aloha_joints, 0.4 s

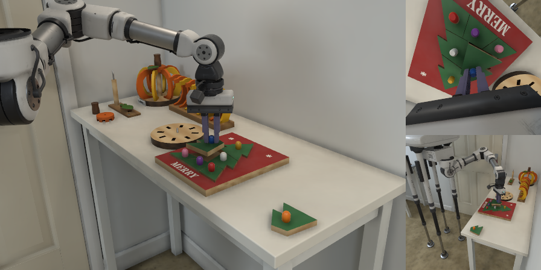R joints -68 106 98 113 78 76 -100, 685 93 62, 0 -1 -100, -84 54 -1, 15. Torso joints 607. Base. Camera 285 -759 450, 37 85 -38, 91 -42 -4
[-1.185, 1.851, 1.712, 1.979, 1.359, 1.328, -1.753, 0.13, 0.607, 0.000, 0.000, 0.000]

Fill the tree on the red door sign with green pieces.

[-1.182, 1.840, 1.729, 1.981, 1.376, 1.314, -1.757, 0.00, 0.607, 0.000, 0.000, 0.000]
